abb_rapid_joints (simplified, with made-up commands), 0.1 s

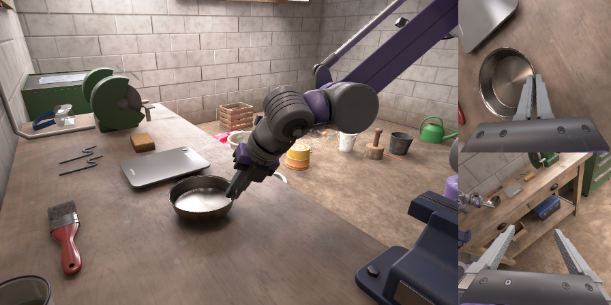R joints 7 -17 96 62 75 118, 370 -24 238, 30 81 -50, 74 -53 -42, 80. L joints 70 17 125 34 70 80, 237 645 30, 49 14 -86, -33 -88 -33, 5. Torso joints 278. Camera -195 920 363, 77 -48 -42, -53 -85 -1
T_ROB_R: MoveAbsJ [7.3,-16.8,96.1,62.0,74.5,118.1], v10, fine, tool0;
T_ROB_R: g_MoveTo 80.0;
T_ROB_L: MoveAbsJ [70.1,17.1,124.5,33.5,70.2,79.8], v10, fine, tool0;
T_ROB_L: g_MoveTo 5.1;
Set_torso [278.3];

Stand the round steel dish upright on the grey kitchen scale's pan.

T_ROB_L: MoveAbsJ [70.1,17.1,124.6,33.5,70.3,79.8], v10, fine, tool0;
T_ROB_L: g_MoveTo 0.0;
